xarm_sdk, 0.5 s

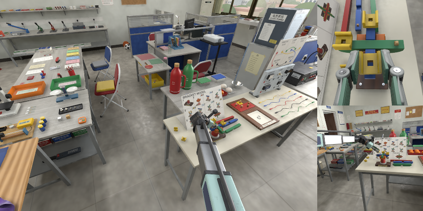R 849 137 173, 63 -49 -60, -63 -78 -1, 31. Base. Camera 33 206 926, 71 32 -63, 42 -91 0
arm.set_servo_cartesian([849.5, 137.1, 172.8, -178.6, -53.0, -39.8])
arm.set_gripper_position(274)
base.move(0.0, 0.0, 0.0)

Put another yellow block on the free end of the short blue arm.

arm.set_servo_cartesian([849.9, 139.6, 165.2, -179.8, -51.0, -40.9])
arm.set_gripper_position(0)
base.move(0.0, 0.1, 0.0)
